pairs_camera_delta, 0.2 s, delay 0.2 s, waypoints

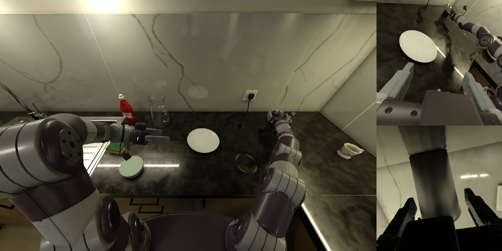R 616 -77 866, 34 -57 75, -94 -23 25, 93. L -113 46 548, 86 10 51, 47 25 -85, 94. Base. Head 0 43. Camera 1469, 0 -73 -68

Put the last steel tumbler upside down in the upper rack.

R: position x=+1 y=-1 z=+0 rotation rx=+0.1 ry=+0.2 rz=+0.0 grip=-40 | L: position x=+0 y=+0 z=+0 rotation rx=-0.4 ry=+0.4 rz=-0.3 | base forward=+0 left=+0 turn_left=+0.0 | head pan=+0.7 tilt=-0.2
